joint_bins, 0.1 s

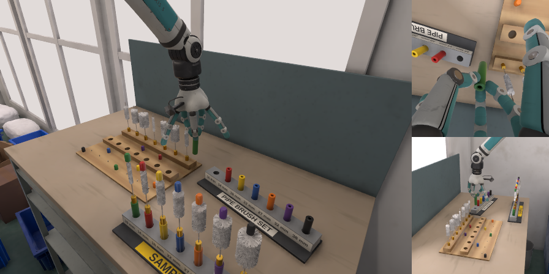R joints -12 44 91 -6 40 -43, 658 108 166, 9 -5 -99, 51 86 0, 13, tips 0 -14 146, 95 -31 142, 8 12 146, -9 13 146, -93 -30 144. Torso joints 841. Base. Camera 288 -454 517, 52 71 -47, 81 -58 2

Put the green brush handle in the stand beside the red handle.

134 133 121 129 129 122 0 128 128 128 128 128 128 128 128 128 128 128 128 128 128 128 128 128 128 128
